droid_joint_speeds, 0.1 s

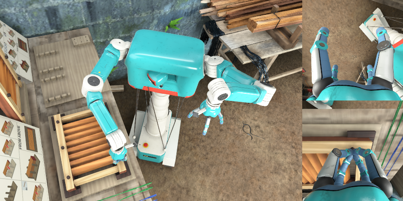R joints 96 31 -89 57 104 -81 57, 586 -130 104, 0 1 -100, 97 -23 0, 3, tips 0 -9 122, 7 0 121, 0 8 122, -6 0 121. L joints 101 64 -56 100 -66 113 -25, 413 237 345, 0 0 -100, 0 -100 0, 126, tips 0 73 123, 73 0 123, 0 -73 123, -73 0 123. Torso joints 388. Base. Camera 1022 48 1253, -58 -6 -81, -19 98 6

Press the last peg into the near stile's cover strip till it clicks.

[-0.03, 0.01, -0.01, 0.08, -0.03, 0.05, 0.06, 1.00, 0.000, 0.033, -0.021, -0.051, 0.000, -0.031, 0.000, -0.041, -0.031, 0.050, 0.000, -0.031, 0.01, 0.01, 0.01, 0.02, 0.02, 0.00, 0.02, 0.00, 0.000, 0.000, 0.000, 0.000, 0.000, 0.000, 0.000, 0.000, 0.000, 0.000, 0.000, 0.000, -0.001, 0.000, 0.000, 0.00]
